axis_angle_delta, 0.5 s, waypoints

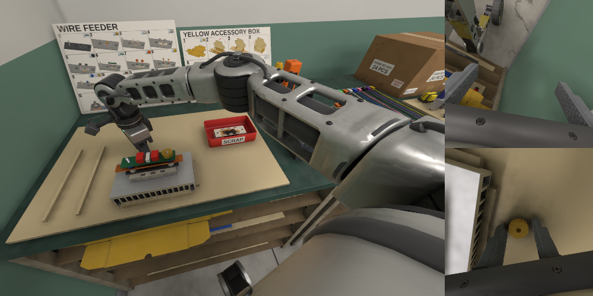R 546 -14 26, 0 0 -100, 98 22 0, 36. L 20 375 246, 0 0 -100, 0 100 0, 110. Base. Head -30 45. Camera 110 -41 408, 61 -36 -70, -51 -86 0

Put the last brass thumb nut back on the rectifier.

right position: 0.0 0.0 -0.1; rotation: 0.23 -0.87 -0.44 0.1; gripper: 0.0
